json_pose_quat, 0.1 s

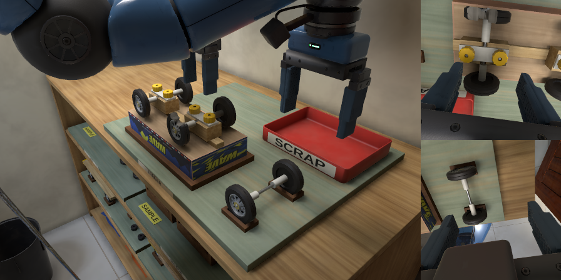R 562 -345 1025, 0 0 -100, 4 -100 0, 94. L 531 -74 1005, 0 0 -100, 4 100 0, 71. Base. Camera 190 -615 1248, 48 71 -52, 82 -57 -3
{"right": {"position": [0.562, -0.345, 1.025], "rotation": [0.002, -1.000, -0.018, 0.001], "gripper": 0.094}, "left": {"position": [0.531, -0.074, 1.005], "rotation": [0.000, 0.020, 1.000, 0.001], "gripper": 0.071}, "base": [0.000, 0.000, 0.000]}

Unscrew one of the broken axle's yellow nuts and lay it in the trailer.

{"right": {"position": [0.562, -0.346, 1.025]}, "left": {"position": [0.529, -0.070, 0.991], "rotation": [0.000, 0.185, 0.983, 0.001], "gripper": 0.051}}
